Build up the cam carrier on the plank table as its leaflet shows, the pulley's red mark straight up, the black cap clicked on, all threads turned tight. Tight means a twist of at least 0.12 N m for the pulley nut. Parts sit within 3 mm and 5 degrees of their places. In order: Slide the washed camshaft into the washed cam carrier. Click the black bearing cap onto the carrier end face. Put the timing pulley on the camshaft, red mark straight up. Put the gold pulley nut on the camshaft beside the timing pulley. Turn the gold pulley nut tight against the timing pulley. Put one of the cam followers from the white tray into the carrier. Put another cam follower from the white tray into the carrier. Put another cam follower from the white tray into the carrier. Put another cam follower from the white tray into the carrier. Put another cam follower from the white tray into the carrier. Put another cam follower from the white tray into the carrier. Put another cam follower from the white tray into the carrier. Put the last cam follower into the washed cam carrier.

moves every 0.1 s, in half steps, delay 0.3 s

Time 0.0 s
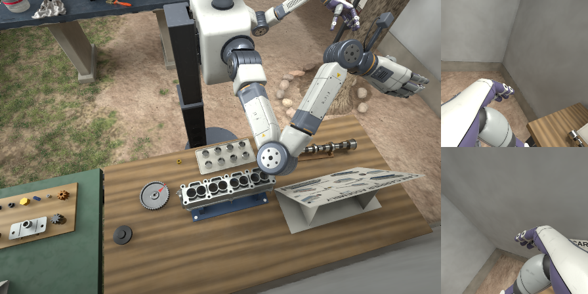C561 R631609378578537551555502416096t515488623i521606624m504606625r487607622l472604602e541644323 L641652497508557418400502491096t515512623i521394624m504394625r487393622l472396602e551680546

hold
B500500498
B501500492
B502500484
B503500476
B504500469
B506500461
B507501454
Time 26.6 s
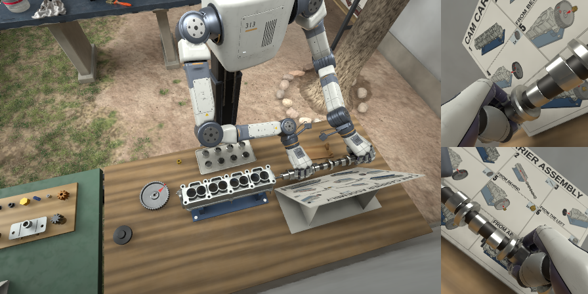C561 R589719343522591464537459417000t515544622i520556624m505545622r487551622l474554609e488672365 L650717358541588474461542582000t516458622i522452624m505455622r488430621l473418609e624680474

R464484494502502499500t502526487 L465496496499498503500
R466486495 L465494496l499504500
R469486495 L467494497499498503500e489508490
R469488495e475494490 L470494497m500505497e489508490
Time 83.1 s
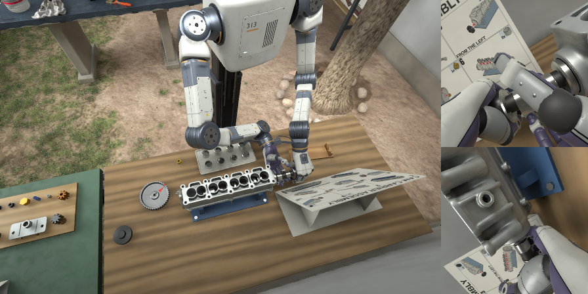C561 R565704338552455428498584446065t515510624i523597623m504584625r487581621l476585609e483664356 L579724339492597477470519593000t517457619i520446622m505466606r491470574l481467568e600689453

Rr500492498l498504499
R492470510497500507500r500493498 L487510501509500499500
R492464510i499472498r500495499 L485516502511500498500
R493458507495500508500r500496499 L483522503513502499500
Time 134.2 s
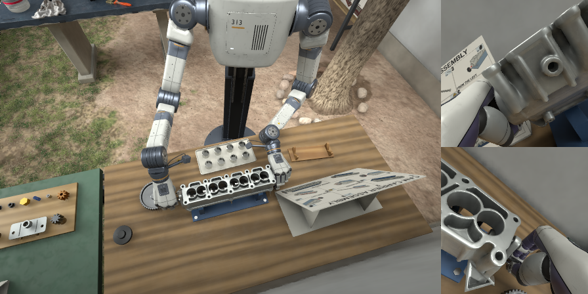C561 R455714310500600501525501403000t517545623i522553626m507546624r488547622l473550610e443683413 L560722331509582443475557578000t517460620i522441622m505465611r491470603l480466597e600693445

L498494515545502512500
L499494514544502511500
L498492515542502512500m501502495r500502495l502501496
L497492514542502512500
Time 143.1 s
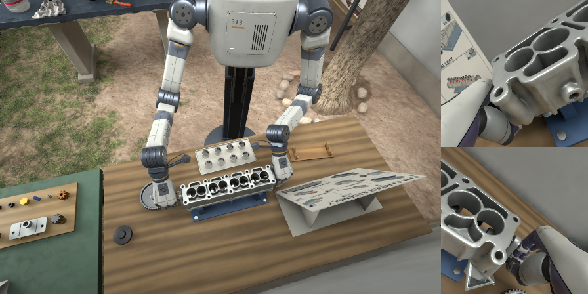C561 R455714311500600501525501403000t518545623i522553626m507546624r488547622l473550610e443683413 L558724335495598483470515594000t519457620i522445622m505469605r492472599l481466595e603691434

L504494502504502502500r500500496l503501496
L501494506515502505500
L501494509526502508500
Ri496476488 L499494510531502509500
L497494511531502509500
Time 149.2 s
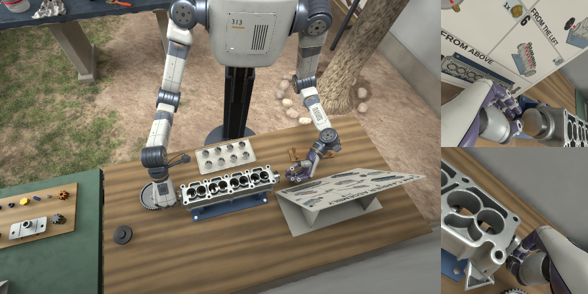C561 R455714311500600501525501403000t518545623i522553626m507546624r488547622l473550610e443683413 L571712340403509479478438575010t515465624i521440625m504440625r488439622l472437609e600692451

L471502494e500500496
L483502499e503498498
L494500501
hold
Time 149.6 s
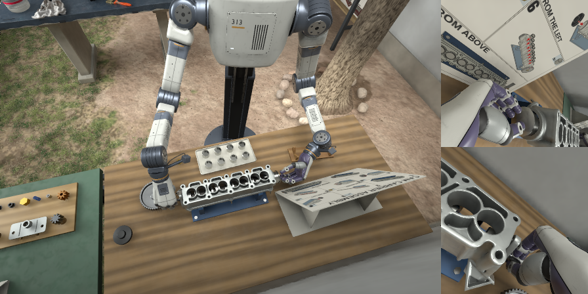C561 R455714311500600501525501403000t518545623i522553626m507546624r488547622l473550610e443683413 L565712338403500475481435574013t515467624i521439625m504439625r488439622l472437609e600692452

hold
L493502500
R498492501 L485504498
L479504496e497502495
R498490501 L476502496e504500495
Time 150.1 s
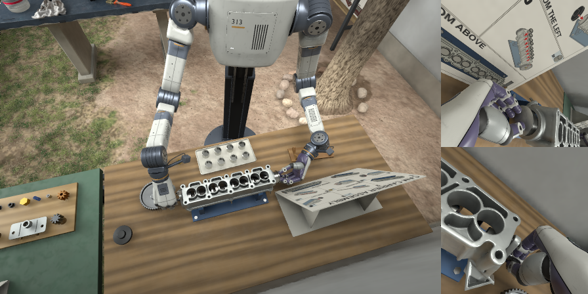C561 R455714311500600501525501403000t518545623i522553626m507545624r488547622l473550610e443683413 L564712338403500475481435574013t515467624i521439625m504439625r488439622l472437609e600692452

R501490502 L475500497e510498494
L475498497t500499500e509498495
R504488502 L478496499e505500497
L477492500
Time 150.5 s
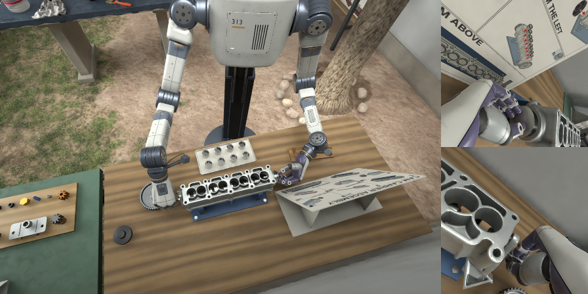C561 R454714310499600501525501403000t517545623i522553626m507545624r488547622l473550610e443683413 L562713337403500475481436574014t515468624i521439625m504439625r488439622l472437609e600692451

R501488502 L476490499
R500488500 L476488499
R497488499 L476486499
L474486500t503501501
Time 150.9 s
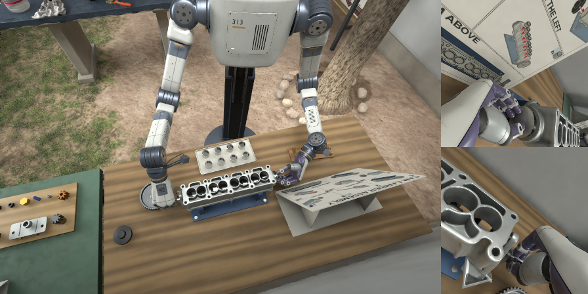C561 R454714310499600501525501403000t517545623i522553626m507546624r488547622l473550610e443683413 L561713337403500475481436574013t514467624i521439625m504439625r488439622l472437609e603692451

R496490500 L473488498t505502501i500499501
R494490499 L473490498t505504501
L473492498498502501500t506505502
Lt505505502i501498501
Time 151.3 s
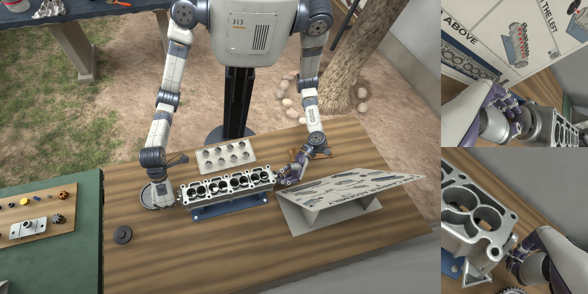C561 R454714310500600501525501403000t518545623i522553626m507546624r488547622l473550610e443683413 L561712337403500475480435574010t512464623i521440625m504439625r488439622l472437609e603692451

Lt503505502
Li501497501
Lt501506501
R505490504t502516493i498486495m498497498 L492496502t500506501
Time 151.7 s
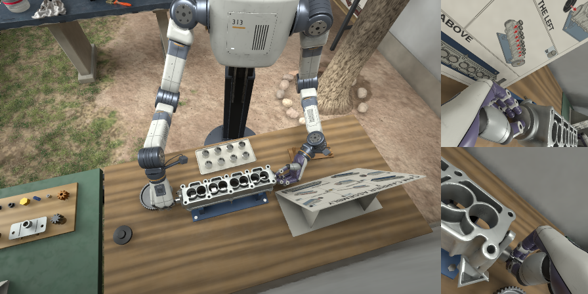C561 R452714310500600501525501403000t517545623i522553626m507546624r488547622l473550610e442683413 L559711336403500475481436574010t517465624i521441625m504439625r488439622l472437609e602692451

R499496503t500501500i500499500m500499500 L501498506t499506501i500497501
R497498502t500498500i500502500m501502500r500502500l500502500 L510502508
Rt500497500i501505501m502504500r500505500l500505500 L520506509t498502500i499498500
R498500504t498490500i500510499m502513500r500516500l500512500 L524508509t498498499i499501499
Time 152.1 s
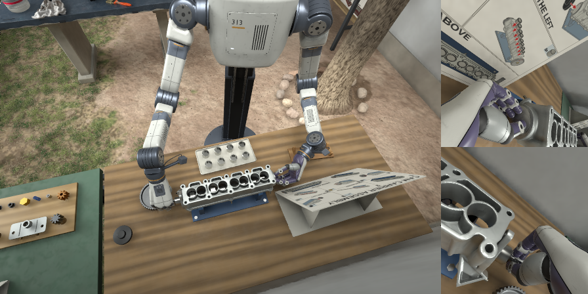C561 R452714310500600501525501403000t517545623i521554627m507546624r488547622l473550610e442683412 L559711336403500475481436574012t518467624i522440626m504439625r488439622l472437609e602692451

Rt497482500i500515498m501519501r500515500l499516500 L526506508t499496499
Ri500512498m498516500r500510500l500511500 L518504506
Rt499493500i499506499m497509500r500508500l500507500 L510502501t500498500i500501500
Ri499500500m497502500r500505500l500505500
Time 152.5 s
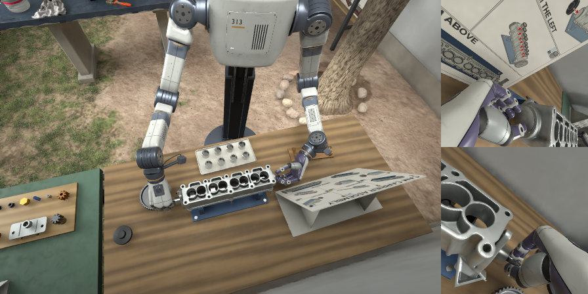C561 R451714309500600500525500403001t518539624i522558628m508552625r488553622l473555610e442682412 L562712338403500475481436574017t516470625i521438626m504439625r488439622l472437609e604692451

Rt500502501m498500501
Rm498499500
Ri500499500
hold
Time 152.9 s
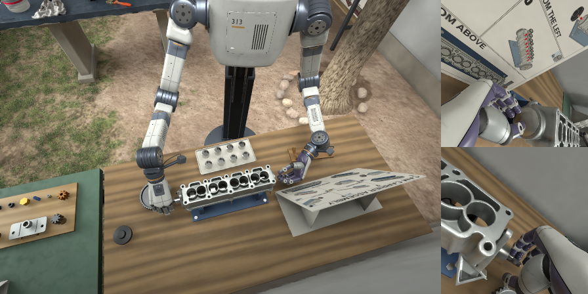C561 R451714310500600500525500403028t516525624i521569625m506568625r488567622l473568610e442682412 L564712338403500475481436574013t515467625i521439625m504439625r488439622l472437609e605691452

hold
hold
R502500499
L499502498
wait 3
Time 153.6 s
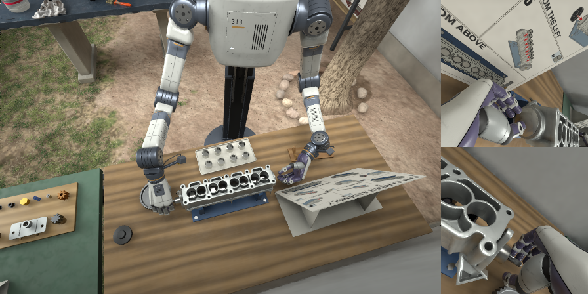C561 R452714310500600500525500403025t516526625i521567626m504567625r488568622l473570610e442682412 L564712338403500475481436574013t515467625i521439625m504439625r488439622l472437609e605691452

R488486496 L514488503t500506500i500494500m500494500r500494500l500494500
R477470497497500499500 L526476508498500497500t500518500i500482500m500482500r500485500l499484500
R469446514493502497500 L529464513494502483500i500482500m500483500l499484500
R475434539486506492500e484514543 L517460516487506468500t500512500r500489500l501489500
R482426567479508489500 L508458516483508457500r500494499l501495500
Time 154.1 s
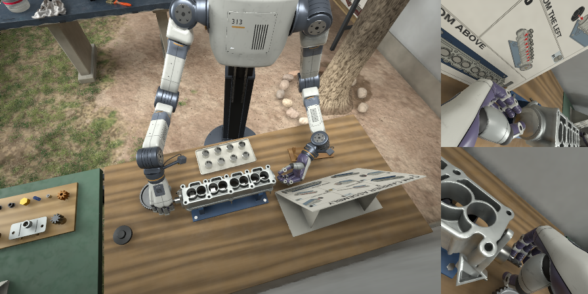C561 R451714310500600500525500403025t516526625i521567626m504567625r488568622l473570610e442682412 L564712338403500475481436574015t515468625i521438625m504438625r488437622l472435609e605691452

R491426585474510488500 L500460516481510453500
R496426594473510486500 L497462514480510451500r500498500
R498426593473512486500 L494466513481510453500
R500426592473510486500 L494466513481508453500
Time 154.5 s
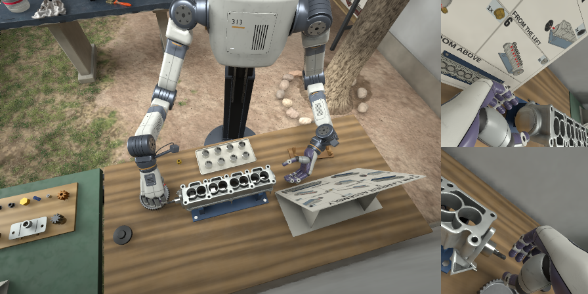C561 R446702315504600492522491403025t516526625i521567626m504567625r488568622l473570610e438684419 L568706341404515478473445579049t515485625i521421625m504421625r488422622l472419609e611689455

R499428590474510485500e520516598 L494464513481508453500
R498432588474510485500e526512592 L494464513480508451500
R498438581476510487500e529510585 L492464514480510451500
R499454564482508490500e522506566 L492466514481510450500
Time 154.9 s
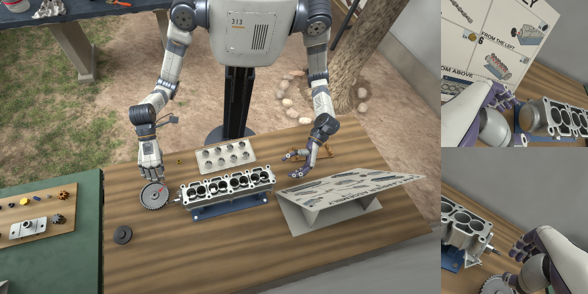C561 R446688332511596473513472405025t516526625i521567626m504567625r488568622l473570610e438689439 L568700343412542480464467587050t515486625i521420625m504421625r488420622l472418609e615687456

R500468542489504493500e517502543 L492466514482508452500
R500484519495502496500e508500521 L492468514481508453500
L491468515481508453500
L491468515481510453500
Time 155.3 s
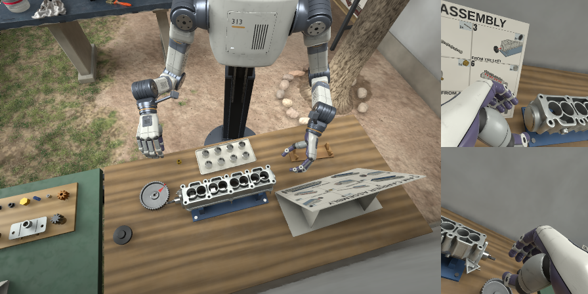C561 R446675347516589457505456410025t516526625i521567626m504567625r488568622l473570610e443691455 L567694346428566477462491592050t515486625i521420625m504421625r488420622l472418609e617686456

R500500500 L491468515481510453500
L492470514482510452500
L492472514482508455500
L493478511485506464500
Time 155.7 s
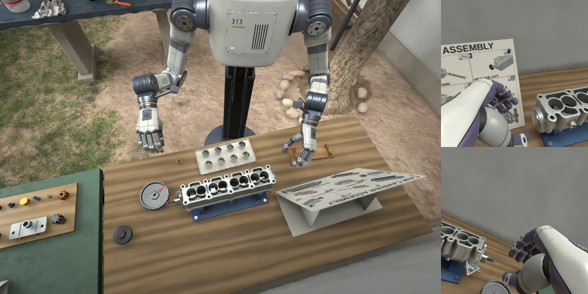C561 R446673350517588455503454411025t516526625i521567626m504567625r488568622l473570610e444691458 L567688349450582471468514594050t515486625i521420625m504421625r488420622l472418609e617686455

L494484509490504476500
L498490504496502486500
hold
L500500500
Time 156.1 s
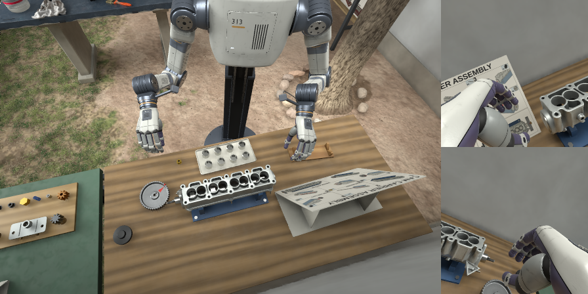C561 R446673350517588455503454411025t516526625i521567626m504567625r488568622l473570610e444691458 L566683351474589462480533592050t515486625i521420625m504421625r488420622l472418609e617686453

hold
hold
hold
hold
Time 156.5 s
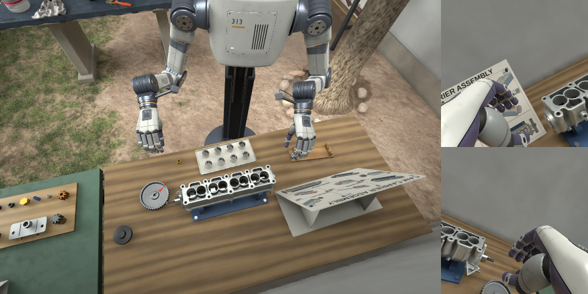C561 R446673350517588455503454411025t516526625i521567626m504567625r488568622l473570610e444691458 L566682352479590461483536592050t515486625i521420625m504421625r488420622l472418609e617686452

B502495500
B504486499
B507475499
R492502498499500498500 B510465498
B513456498
B516448498
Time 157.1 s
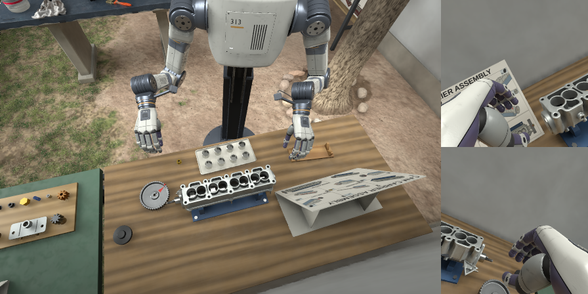C561 R444673349516588455503454411025t516526625i521567626m504567625r488568622l473570610e442691457 L564682351478589461483536592050t515486625i521420625m504421625r488420622l472418609e615686452

R497502499 B518442498
B519437497
B519435496
B521432496
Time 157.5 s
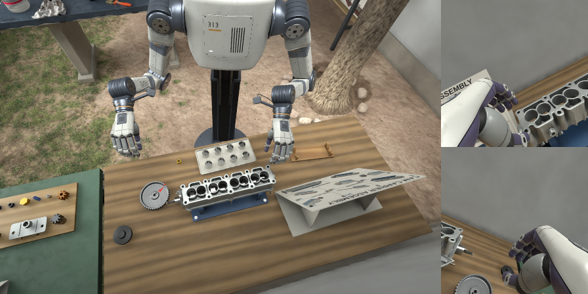C561 R423673344517587454502453412025t516526625i521567626m504567625r488568622l473570610e425691453 L543682346478590461484536592050t515486625i521420625m504421625r488420622l472418609e597686447

B521432497
B521433497
B520437497
B519442497
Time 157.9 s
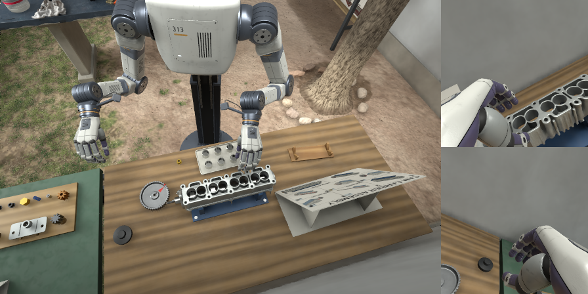C561 R394673338516587454501453412025t516526625i521567626m504567625r488568622l473570610e398691447 L514682338478590461485536592050t515486625i521420625m504421625r488420622l472418609e570686439

B516449498
B514456498
B512464498
B509473499
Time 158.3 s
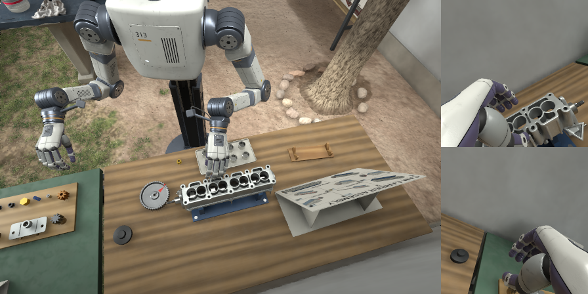C561 R366673331516587454500454411025t516526625i521567626m504567625r488568622l473570610e370691441 L486682331478590462485536592050t515486625i521420625m504421625r488420622l472418609e543686431

B505483499
hold
hold
hold
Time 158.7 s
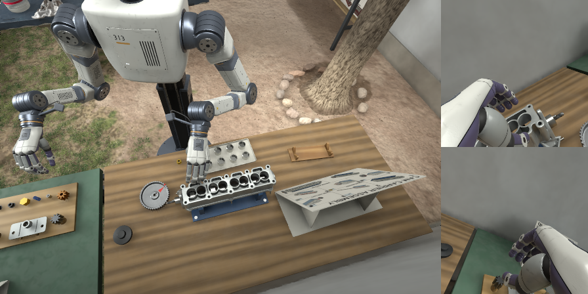C561 R351674328516587454500454411025t516526625i521567626m504567625r488568622l473570610e354691437 L472682327478590462486536592050t515486625i521420625m504421625r488420622l472418609e527686426

hold
hold
hold
hold
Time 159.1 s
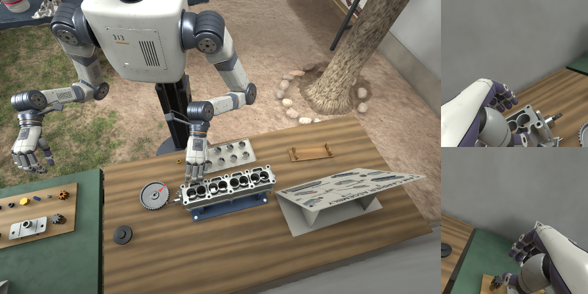C561 R352673328516587454500453412025t516526625i521567626m504567625r488568622l473570610e353691437 L472682327478590462486536592050t515486625i521420625m504421625r488420622l472418609e525686426

hold
hold
Lt500501500i500499500
Lt500507501i501492502m500495501r500507498l500502500
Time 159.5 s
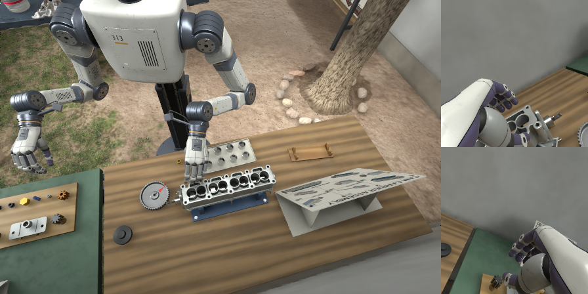C561 R351673328516587454500453411025t516526625i521567626m504567625r488568622l473570610e353691437 L471682327478590462486536592050t515486625i521420625m504421625r488420622l472418609e525686426

Lt500516500i502484501m501486501r501527486l503519497
Lt500522499i503478499m502478501r502537466l506539481
Lt500519497i502485498m502479499r502529452l506539459
Lt500511498i501490498r502513464l506520458
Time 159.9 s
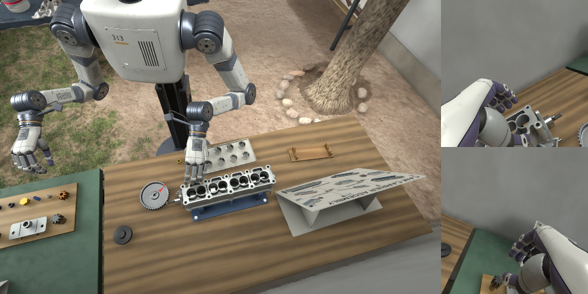C561 R351673328516587454500453411025t516526625i521567626m504567625r488568622l473570610e353691437 L471682327478590462486536592059t515490625i521415627m504418626r488425620l472420609e525686426

Ll501504473
Ll499499489
Lt500499500i500501500m500501500r500499495l500499495
L489504493502502499500t500489501i500512500m500512500
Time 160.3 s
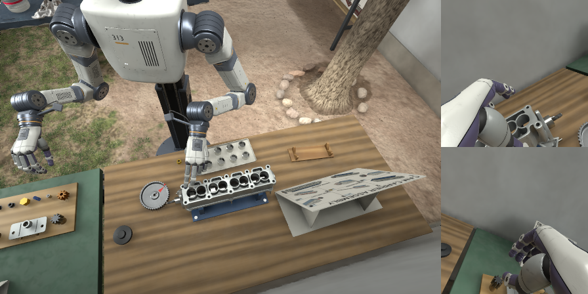C561 R351673328516587454500453411025t516526625i521567626m504567625r488568622l473570610e353691437 L471682327478590462486536592096t515511623i524395625m506395625r490460572l479462567e525686426

L474512481505504497500t500487501i500511500l500500499
L451524467507506493500t500486500i500509499m500512500
L432532450511508491500t500488500i500510499m500512500
L415540442513510490500t500488500i500512500m500512500
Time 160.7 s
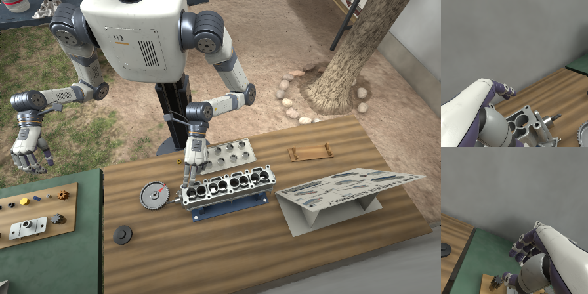C561 R351673328516587454500453412025t516526625i521567626m504567625r488568622l473570610e353691437 L470682326478590462487535593087t515505624i523404626m506401625r490459566l479461560e525687425

L410540438513510490500t500492500i500506500m500506500
L409542439513510490500i500504500m500505500
L407542437514510489500t500495500i500502500m500502500l500500499e435496409
L407542437514512489500t500486499i500508500m500507499r500500498l500500498e458480394
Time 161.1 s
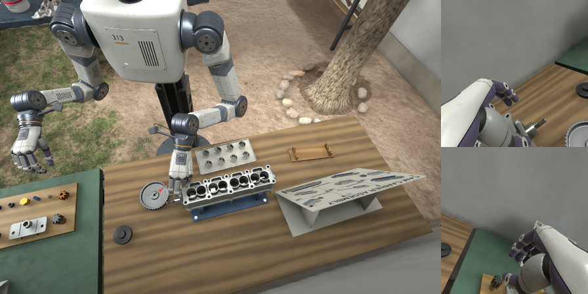C561 R351673328516587454500454411025t516526625i521567626m504567625r488568622l473570610e353691437 L457689317481594470494529595057t515489624i523418625m506416625r490459566l479461560e515691412

L407542437514512489500t500494500i500503500m500503500r500501500l501500500e481464380
L410542438513512490500t500504500i500499500m501500500r500500501e486452377
L412542437513510490500m500498500l500500501e473446383
L412542437515510491500m500498500e445450402
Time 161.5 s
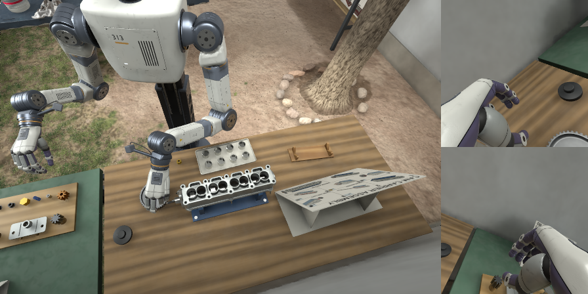C561 R351673328516587454500453411025t516526625i521567626m504567625r488568622l473570610e353691437 L439697306487597480503520598042t515479624i523423625m506421625r490459565l478461558e502690394

L410542438515510491500e421456424
L410542441514510492500
L413540443511510491500
L429534452510510494500e428448448
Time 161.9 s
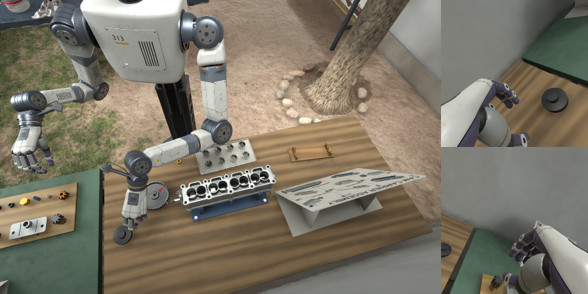C561 R351673328516587454500454411025t516526625i521567626m504567625r488568622l473570610e353691437 L422706294493599491511510599051t515486624i523420625m506420625r490460566l479461560e496681372

L449524466507506496500e454448451
L471514480503504498500e477462467
L488506491
hold
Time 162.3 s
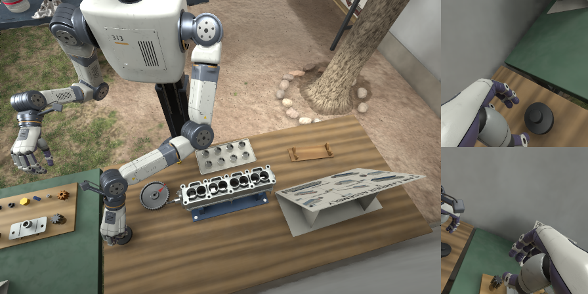C561 R351673328516587454500454411025t516526625i521567626m504567625r488568622l473570610e353691437 L407713284499600499518501598051t515486624i523420625m506420625r490460566l478461560e479672361

hold
hold
L500516500e504496495
L498532501e504492491
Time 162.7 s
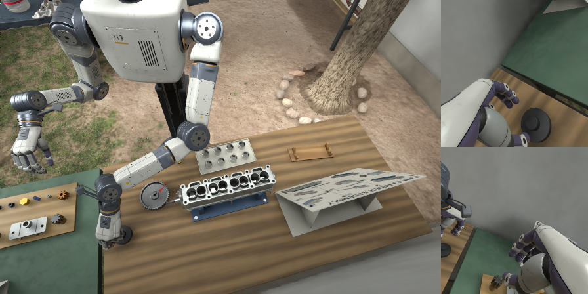C561 R351673328516587454500453412025t516526625i521567626m504567625r488568622l473570610e353691437 L404714282500600500519500598051t515486624i523420625m506420625r490460566l478461560e476667357

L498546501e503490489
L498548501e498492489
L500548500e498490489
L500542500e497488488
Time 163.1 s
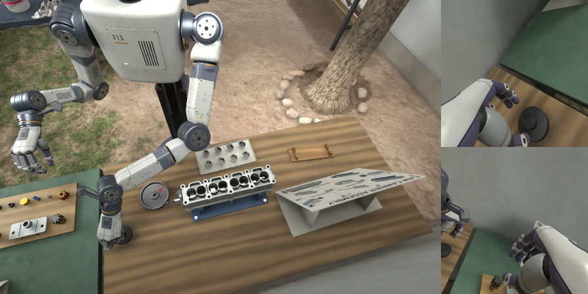C561 R351673328516587454500453411025t516526625i521567626m504567625r488568622l473570610e353691437 L404718283500600500519500598051t515486624i523420625m506420625r490460566l478461560e476666357

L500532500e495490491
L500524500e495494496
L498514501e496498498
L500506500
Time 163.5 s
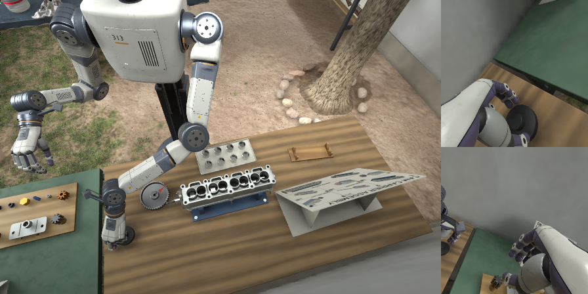C561 R351673328516587454500453411025t516526625i521567626m504567625r488568622l473570610e353691437 L404727282500600500519500598051t515486624i523420625m506420625r490460566l478461560e476664355

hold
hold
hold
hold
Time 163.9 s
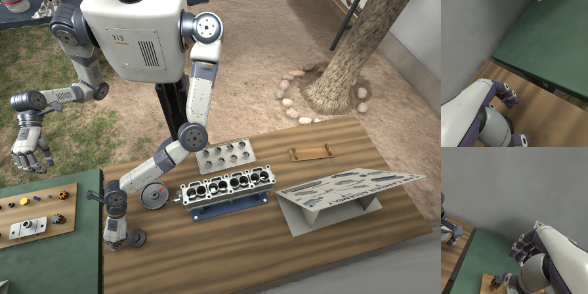C561 R351673328516587454500453411025t516526625i521567626m504567625r488568622l473570610e353691437 L404729283500600500519500598051t515486624i523420625m506420625r490460566l478461560e475663354

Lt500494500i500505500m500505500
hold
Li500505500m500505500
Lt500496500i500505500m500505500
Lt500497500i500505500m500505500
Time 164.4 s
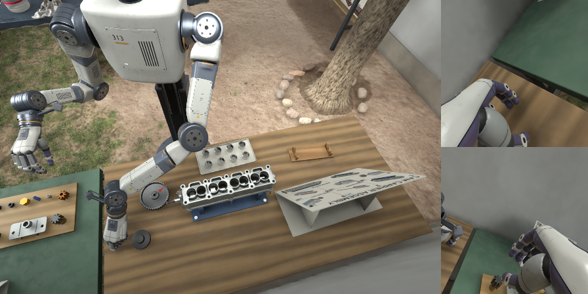C561 R351673328516587454500453411025t516526625i521567626m504567625r488568622l473570610e353691437 L404729282500600500519500598046t515484624i523423625m506422625r490460566l478461560e475663354

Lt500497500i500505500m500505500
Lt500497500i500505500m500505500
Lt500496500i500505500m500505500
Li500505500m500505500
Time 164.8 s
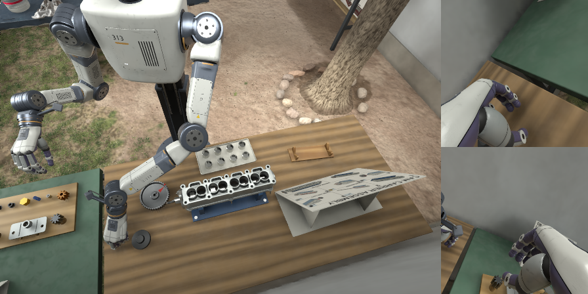C561 R351673328516587454500453411025t516526625i521567626m504567625r488568622l473570610e353691437 L404729282500600500519500598035t515479624i523429625m506429625r490460566l478461560e475663354

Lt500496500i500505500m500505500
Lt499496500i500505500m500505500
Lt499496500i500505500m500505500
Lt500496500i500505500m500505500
